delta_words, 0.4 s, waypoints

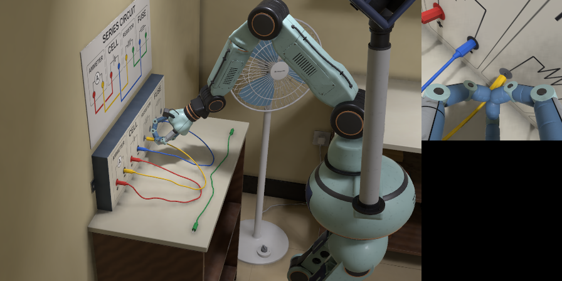R -167 1045 1639, -77 64 -4, -6 -1 100, 0, tips 0 -9 133, 5 3 131, -8 6 134. Base. Camera 1122, 1 54 84, 100 -2 0

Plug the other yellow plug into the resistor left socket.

R left 8 down 1 away 2 tipaway 0 open 1t500514489i486492487m518488483 B500500500
